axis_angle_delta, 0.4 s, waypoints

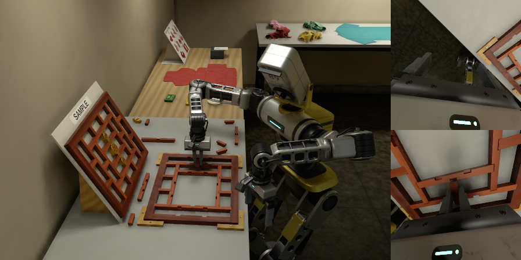R 383 -174 50, 0 1 -100, 87 -50 0, 15. L 412 351 179, 0 0 -100, 0 -100 0, 110. Base. Camera 1000 1195 1028, -36 -80 -48, -91 42 -2

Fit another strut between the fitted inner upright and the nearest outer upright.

right position: -0.1 0.0 -1.8; gripper: 0.0
base: 0.0 0.0 0.0
